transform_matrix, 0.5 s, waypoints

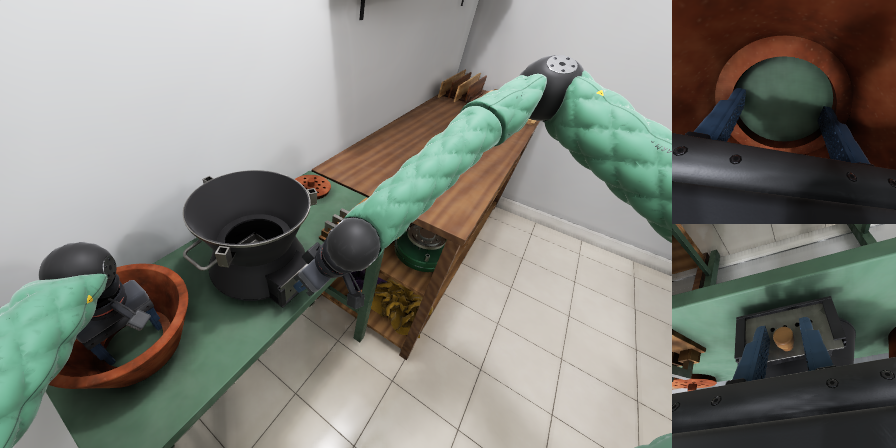R 758 55 65, 50 6 -86, -12 99 0, 34. L 912 371 14, 0 0 -100, -12 99 0, 80. Base. Camera 443 329 595, 50 -57 -66, -72 -69 6
right matrix: -0.857 -0.122 0.501 0.758 -0.104 0.993 0.064 0.055 -0.505 0.002 -0.863 0.065; gripper: 0.034
left matrix: -0.993 -0.117 -0.002 0.912 -0.117 0.993 -0.002 0.371 0.002 -0.002 -1.000 0.014; gripper: 0.080
base: 0.000 0.000 0.000

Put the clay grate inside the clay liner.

right matrix: -0.857 -0.122 0.500 0.745 -0.104 0.993 0.063 0.048 -0.504 0.002 -0.864 0.091
left matrix: -0.993 -0.116 -0.003 0.912 -0.116 0.993 -0.004 0.372 0.003 -0.003 -1.000 0.043; gripper: 0.095
